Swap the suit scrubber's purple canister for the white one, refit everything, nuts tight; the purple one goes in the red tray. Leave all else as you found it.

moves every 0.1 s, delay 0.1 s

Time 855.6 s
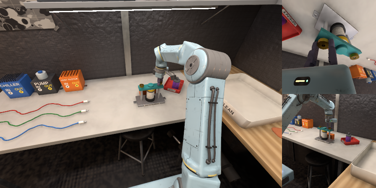C539 R531614411500600500430501429027e548543333 E488540

R496500505499553501500
R497500506499552501500
R499500506500553501500
R500500506500554501500e491503504
R501499506499556501500e492504505
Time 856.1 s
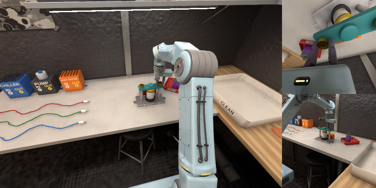C539 R530614414501600500403501522027e541544334 E488540

R502499506500555501500e491504504
R504499505500555501500e490503503
R505499504500555501500e490502502
R506499503500556501500e491501502
R506499502500554501500e491501501
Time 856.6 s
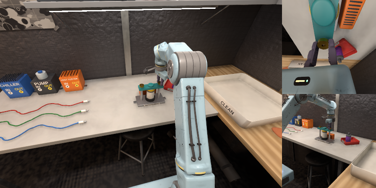C539 R532614416500600500472500596027e535545336 E488540

R506499500500555501500e491500501
R506499499499555501500
R506499498499554501500
R505499496499555501500
R505499495499556501500
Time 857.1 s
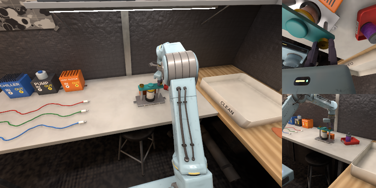C539 R535614415500600501569499572027e529545335 E488540

R503499494499555501500
R502499494499555501500
R501499493498555501500
R500499493498555501500
R499500494499548501500
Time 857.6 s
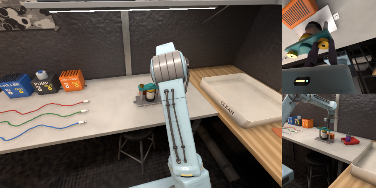C539 R536614412500600500597500476027e521545333 E488540

R499500495499538501500e476507500
R499500497499523501500e478508501
R500500499500509500500
hold
hold
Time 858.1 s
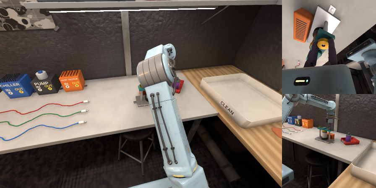C539 R536614411500600500581500441027e513548334 E488540

R502500499500500499511
R503500498500498499500e496502500
R503500500500486500500e498502501
R503500503500472500500
R504500506500458500500
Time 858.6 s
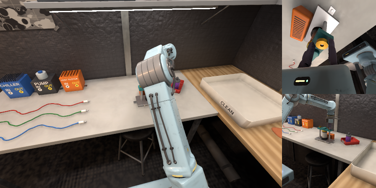C539 R537613411501600500591499459038e514548334 E488540

R502500508501447500500
R499500509501443500500
R497499509500442500500
R496500508500442500500
R495500507500442500500
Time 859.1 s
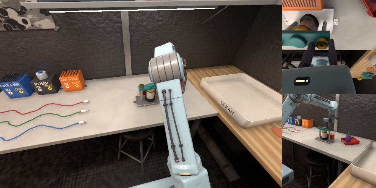C539 R537614416500600500580500560038e523547336 E488540

R493500506501442500500
R492500504501443500500
R491500502500442500500
R491500500500443500500
R491500498500443500500
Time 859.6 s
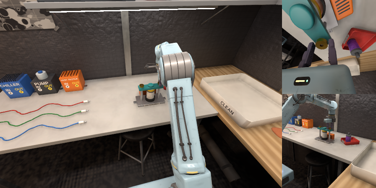C539 R532614418500600500483500598038e530547337 E488540

R492499496501442500500
R493500495501443500500
R494501493500444499500
R496500492500444499500
R497500492500445500500
